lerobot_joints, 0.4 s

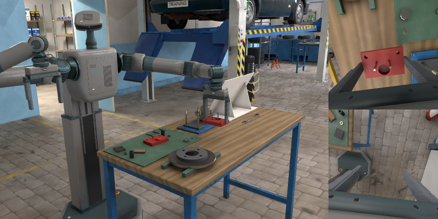R joints 47 89 -14 134 -66 113 -130, 325 -456 297, 0 0 -100, 0 -100 0, 128. L joints 80 36 -76 74 79 -95 -53, 729 292 111, 1 1 -100, -100 -1 -1, 120. Torso joints 740. Base. Camera 1609 -1096 621, -65 71 -27, 75 67 -3
{"right_j1.pos": 46.8, "right_j2.pos": 89.3, "right_j3.pos": -13.6, "right_j4.pos": 134.3, "right_j5.pos": -65.8, "right_j6.pos": 113.3, "right_j7.pos": -130.3, "right_grip.pos": 100, "left_j1.pos": 80.4, "left_j2.pos": 35.8, "left_j3.pos": -76.0, "left_j4.pos": 73.8, "left_j5.pos": 79.3, "left_j6.pos": -95.3, "left_j7.pos": -53.0, "left_grip.pos": 94, "t1.pos": 739.8, "forward.pos": 0.0, "left.pos": 0.0, "turn_left.pos": 0.0}

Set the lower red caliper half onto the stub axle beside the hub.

{"right_j1.pos": 47.1, "right_j2.pos": 88.7, "right_j3.pos": -13.3, "right_j4.pos": 134.1, "right_j5.pos": -65.7, "right_j6.pos": 114.1, "right_j7.pos": -129.9, "right_grip.pos": 100, "left_j1.pos": 81.0, "left_j2.pos": 52.3, "left_j3.pos": -72.6, "left_j4.pos": 100.3, "left_j5.pos": 86.0, "left_j6.pos": -101.0, "left_j7.pos": -42.8, "left_grip.pos": 86, "t1.pos": 738.1, "forward.pos": 0.0, "left.pos": 0.2, "turn_left.pos": 0.0}
